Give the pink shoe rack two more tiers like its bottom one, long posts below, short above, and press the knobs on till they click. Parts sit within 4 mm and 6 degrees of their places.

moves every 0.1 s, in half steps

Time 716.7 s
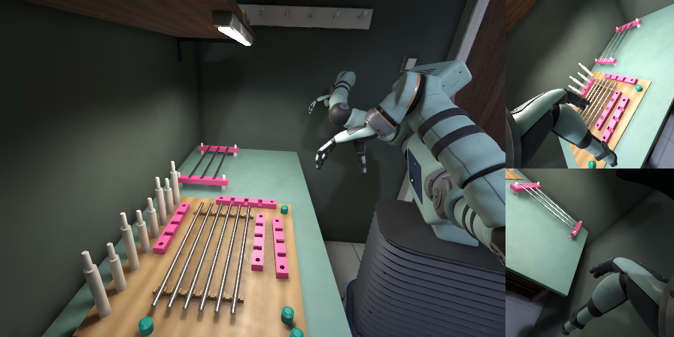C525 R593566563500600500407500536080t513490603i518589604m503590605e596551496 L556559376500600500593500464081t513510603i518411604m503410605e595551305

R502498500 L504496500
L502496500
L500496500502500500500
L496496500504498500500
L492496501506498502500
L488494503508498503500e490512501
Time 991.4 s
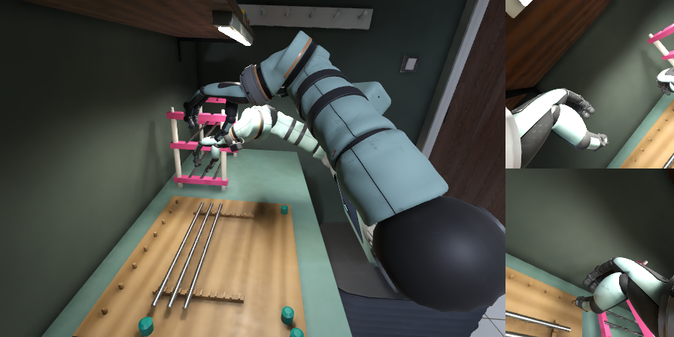C525 R467576404467595499412470536021t513522605i518556606m504556605e516552469 L479533359459590510588543478040t513489605i517436605m504435606e540536286

R517572431509476489500e471558456
R517574431507478490500
R517576433507480490500
R517574439505480492500
R516566449502484494500
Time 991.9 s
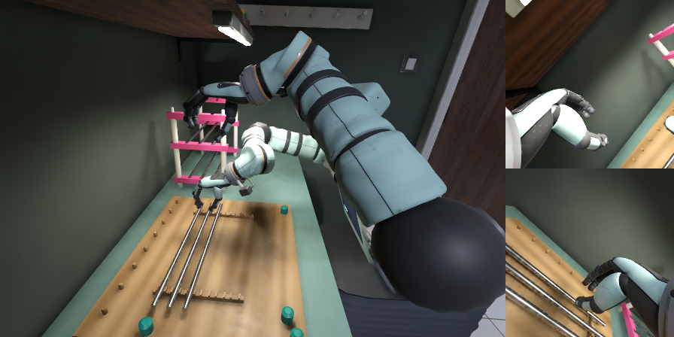C525 R472598385477597501404477515021t513522605i518556606m504556605e510566456 L479533359459590510588543478040t513489605i517436605m504435606e540536286

R513556461502490496500
R508542477502492496500
R507528488
R504514496500498500500
hold
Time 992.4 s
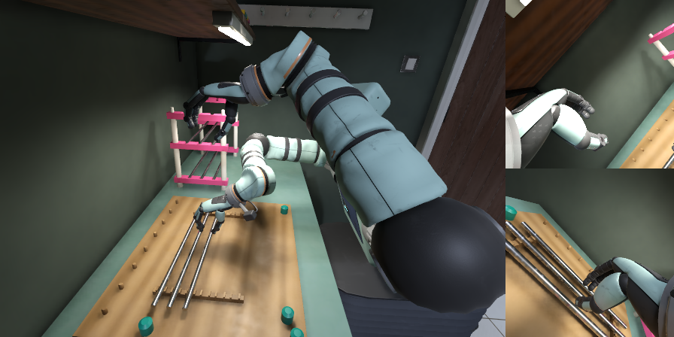C525 R474609379479598502402479508021t513522605i518556606m504556605e509573451 L479533359459590510588543478040t513489605i517436605m504435606e540536286

hold
hold
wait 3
R504494504
R504494506
hold
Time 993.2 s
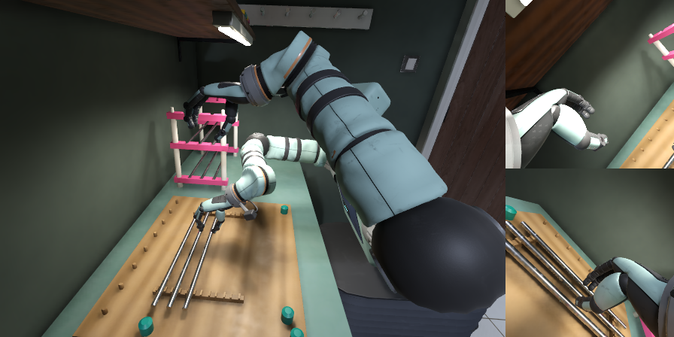C525 R474609379479598502403479508021t513522605i518556606m504556605e509573451 L479533359459590510588543478040t513489605i517436605m504435606e540536286

hold
hold
R502512502
R502530502
R502540502
R502544502
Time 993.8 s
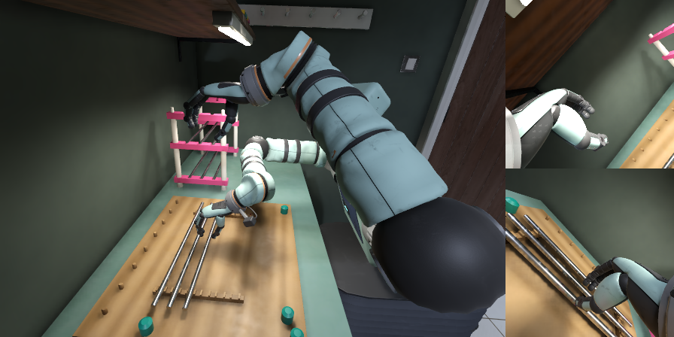C525 R473615379479598502403479508021t513522605i518556606m504556605e509577452 L479533359459590510588543478040t513489605i517436605m504435606e540536286

R504536502
R504524502
R502510500
R502500500
hold
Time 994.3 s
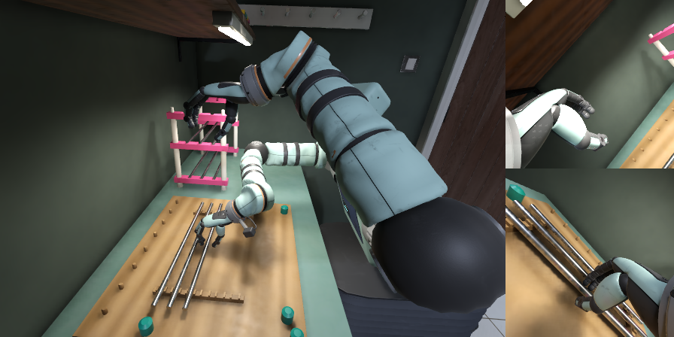C525 R474622379479598502403479508021t513522605i518556606m504556605e508581452 L479533359459590510588543478040t513489605i517436605m504435606e540536286

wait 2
Rt500504500i500498500m500498500
hold
Rt500504500i500498500m500497500
Rt500505500i500497500m500497500
Rt500505500m500497500
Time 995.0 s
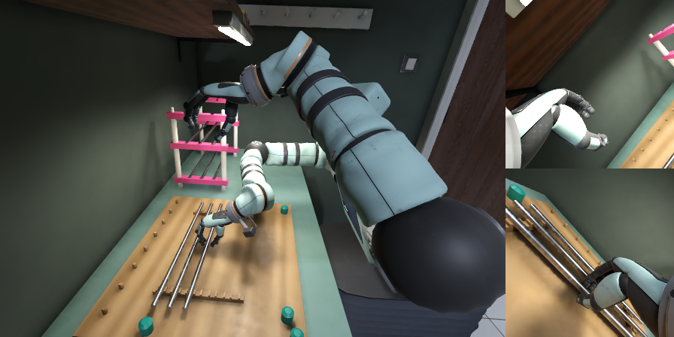C525 R474622379479598502403479508013t513527605i518553606m504553605e508581452 L479533359459590510588543478040t513489605i517436605m504435606e540536286

Rt501505500
Rt501506499
Rt501507498
Rt500507498i500498499m500498499
Rt500507498i500497499m500497498
